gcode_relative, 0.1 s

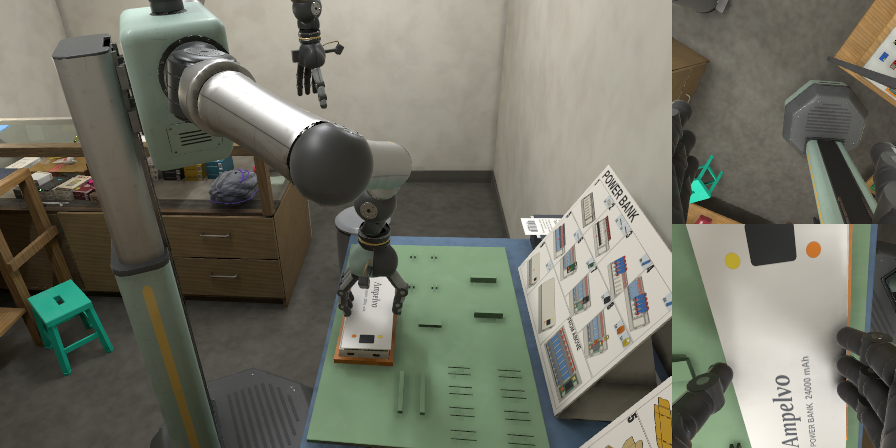R 308 -344 61, -5 3 -100, -86 51 5, 78, tips 0 -48 146, 23 47 148, 0 48 148, -23 49 148. L 415 298 302, 0 0 -100, 0 -100 0, 126, tips 0 76 145, 23 -74 147, 0 -74 147, -23 -74 147. Base. Camera 0 -1123 735, 26 83 -50, 94 -34 -7

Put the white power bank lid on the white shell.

T1 G91 G1 X0.0 Y1.3 Z-1.7 A0.3 B0.4 C-0.3 S63.8
